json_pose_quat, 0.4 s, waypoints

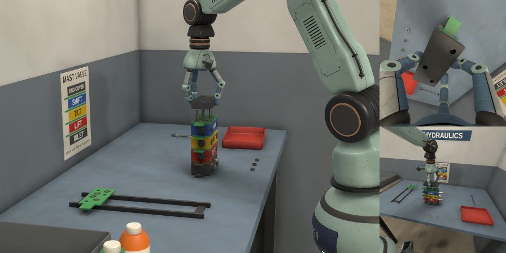R 265 -398 214, 0 0 -100, 92 -40 1, 49, tips 0 -50 147, 18 15 144, -18 15 144. Base. Camera 583 1232 505, -17 -96 -22, -98 17 0
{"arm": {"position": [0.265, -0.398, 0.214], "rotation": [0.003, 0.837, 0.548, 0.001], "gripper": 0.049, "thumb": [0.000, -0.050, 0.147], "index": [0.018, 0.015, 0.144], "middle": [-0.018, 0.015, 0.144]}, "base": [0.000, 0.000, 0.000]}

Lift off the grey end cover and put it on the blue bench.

{"arm": {"position": [0.264, -0.397, 0.225], "rotation": [0.000, 0.837, 0.547, -0.001], "gripper": 0.034, "thumb": [0.000, -0.020, 0.139], "index": [0.014, -0.006, 0.137], "middle": [-0.014, -0.006, 0.138]}}
